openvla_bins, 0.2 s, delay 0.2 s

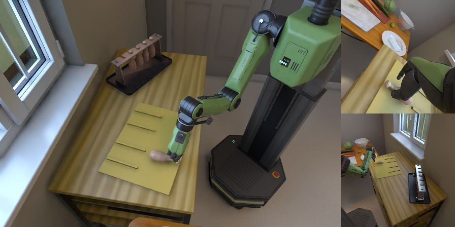R 26 164 960, -15 51 85, -33 79 -53, 20, tips 15 23 124, 15 72 126, 7 43 74, -10 40 66. Base. Camera 913, 1 -65 -76

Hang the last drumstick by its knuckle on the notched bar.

128 128 128 128 127 126 52 128 128 128 128 128 128 128 128 128 128 128 128 128 128 128
